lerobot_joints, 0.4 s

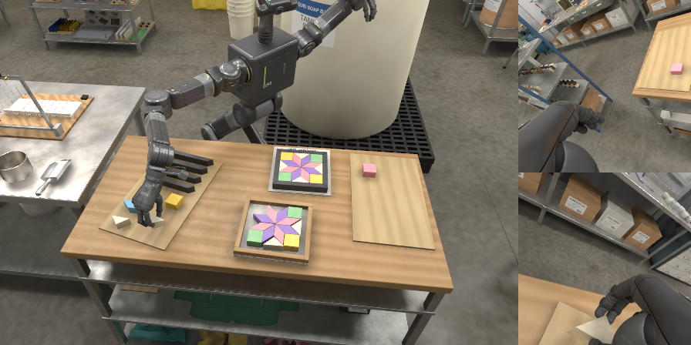R joints 76 94 -69 68 63 -67 51, 341 -799 93, 0 0 -100, 31 -95 0, 24, tips 15 27 124, 23 66 125, 6 67 125, -10 41 58, -22 41 52. L joints 163 62 -86 107 115 -115 51, 264 288 452, 0 0 -100, -100 0 0, 96, tips 15 12 123, 21 -106 124, 4 -106 125, -13 -107 122, -28 -104 102. Torso joints 241. Base. Camera 1205 -1106 1100, -54 49 -69, 67 74 -1
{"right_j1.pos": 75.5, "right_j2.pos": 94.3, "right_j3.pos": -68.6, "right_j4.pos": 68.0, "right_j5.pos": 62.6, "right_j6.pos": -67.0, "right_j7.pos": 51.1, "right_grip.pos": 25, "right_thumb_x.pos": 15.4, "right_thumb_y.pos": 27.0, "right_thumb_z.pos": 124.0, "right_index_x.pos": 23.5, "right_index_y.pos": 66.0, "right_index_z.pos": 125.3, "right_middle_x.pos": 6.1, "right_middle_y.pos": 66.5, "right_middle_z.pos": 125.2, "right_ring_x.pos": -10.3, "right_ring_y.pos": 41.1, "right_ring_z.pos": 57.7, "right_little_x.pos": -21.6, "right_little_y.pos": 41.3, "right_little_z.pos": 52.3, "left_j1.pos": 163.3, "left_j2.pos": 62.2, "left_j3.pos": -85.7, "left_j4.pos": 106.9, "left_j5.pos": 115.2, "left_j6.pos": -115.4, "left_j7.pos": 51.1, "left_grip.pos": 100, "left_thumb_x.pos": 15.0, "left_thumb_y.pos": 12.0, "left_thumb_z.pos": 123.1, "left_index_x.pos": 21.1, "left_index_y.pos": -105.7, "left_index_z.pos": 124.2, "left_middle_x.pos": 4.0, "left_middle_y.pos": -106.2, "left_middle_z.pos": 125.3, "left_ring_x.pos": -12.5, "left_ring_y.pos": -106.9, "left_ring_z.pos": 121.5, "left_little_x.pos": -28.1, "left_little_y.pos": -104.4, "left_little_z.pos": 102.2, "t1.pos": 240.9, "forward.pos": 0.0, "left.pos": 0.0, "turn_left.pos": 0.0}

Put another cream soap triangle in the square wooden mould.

{"right_j1.pos": 75.5, "right_j2.pos": 91.9, "right_j3.pos": -65.3, "right_j4.pos": 83.3, "right_j5.pos": 58.2, "right_j6.pos": -76.1, "right_j7.pos": 61.0, "right_grip.pos": 10, "right_thumb_x.pos": 15.4, "right_thumb_y.pos": 32.7, "right_thumb_z.pos": 122.5, "right_index_x.pos": 22.9, "right_index_y.pos": 62.9, "right_index_z.pos": 124.8, "right_middle_x.pos": 6.2, "right_middle_y.pos": 63.4, "right_middle_z.pos": 124.6, "right_ring_x.pos": -10.6, "right_ring_y.pos": 41.4, "right_ring_z.pos": 57.4, "right_little_x.pos": -21.3, "right_little_y.pos": 41.4, "right_little_z.pos": 52.0, "left_j1.pos": 163.3, "left_j2.pos": 62.1, "left_j3.pos": -85.7, "left_j4.pos": 106.9, "left_j5.pos": 115.3, "left_j6.pos": -115.4, "left_j7.pos": 51.2, "left_grip.pos": 100, "left_thumb_x.pos": 15.0, "left_thumb_y.pos": 12.0, "left_thumb_z.pos": 123.1, "left_index_x.pos": 21.1, "left_index_y.pos": -105.6, "left_index_z.pos": 124.2, "left_middle_x.pos": 4.0, "left_middle_y.pos": -106.2, "left_middle_z.pos": 125.3, "left_ring_x.pos": -12.5, "left_ring_y.pos": -106.9, "left_ring_z.pos": 121.5, "left_little_x.pos": -28.1, "left_little_y.pos": -104.4, "left_little_z.pos": 102.2, "t1.pos": 240.9, "forward.pos": 0.1, "left.pos": 0.1, "turn_left.pos": 0.0}
